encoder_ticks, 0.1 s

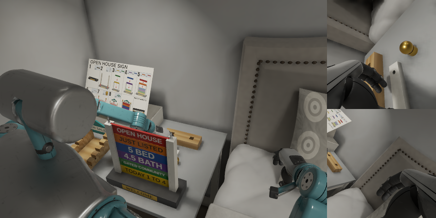R joints 36 51 15 101 79 -81 -23, 537 -404 1036, 32 19 -93, 79 48 37, 49, tips 15 15 124, 24 78 125, 7 78 126. L joints 91 26 -114 70 55 -26 22, 661 161 770, 24 23 -94, -71 71 -1, 43, tips 15 -18 124, 24 -77 125, 6 -76 126. Torso joints 253. Base. Camera -51 -478 1613, 63 55 -55, 63 -78 -6
2457,2623,2217,3196,2946,1127,1791,49,15,15,124,24,78,125,7,78,126,3078,2349,753,2844,2673,1747,2295,43,15,-18,124,24,-77,125,6,-76,126,253,0,0,2048

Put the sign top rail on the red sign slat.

2457,2623,2217,3196,2946,1127,1790,49,15,15,124,23,79,125,7,79,126,3039,2381,827,2873,2574,1661,2480,43,15,-17,125,23,-75,126,6,-76,126,253,0,0,2048
